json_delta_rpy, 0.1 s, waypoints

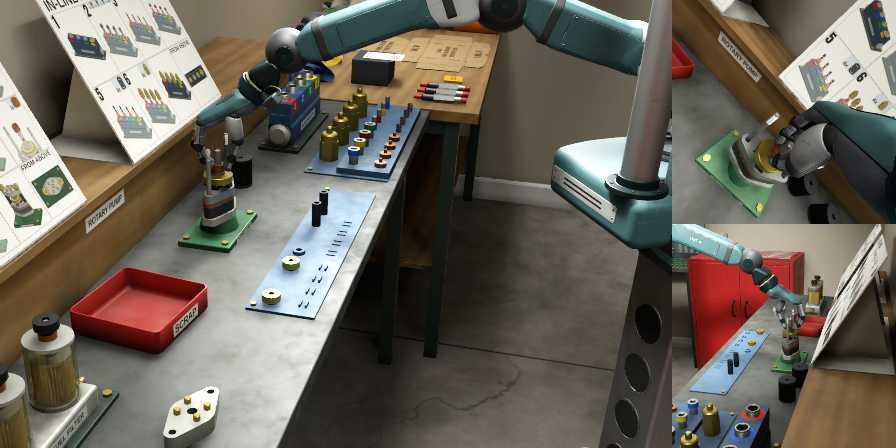R 366 718 935, 2 2 -100, 40 92 3, 14, tips 15 33 124, 21 61 125, 4 62 125. Base. Camera -1018 938 1472, 86 -28 -42, -29 -96 3

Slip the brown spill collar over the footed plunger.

{"arm": {"rotation": {"roll": -0.4, "pitch": 0.3, "yaw": 0.4}, "grip": 0.01, "thumb": {"thumb_x": 0.0, "thumb_y": 3.5, "thumb_z": -1.0}, "index": {"index_x": -0.5, "index_y": -2.5, "index_z": -0.5}, "middle": {"middle_x": 0.0, "middle_y": -2.0, "middle_z": -0.5}}}
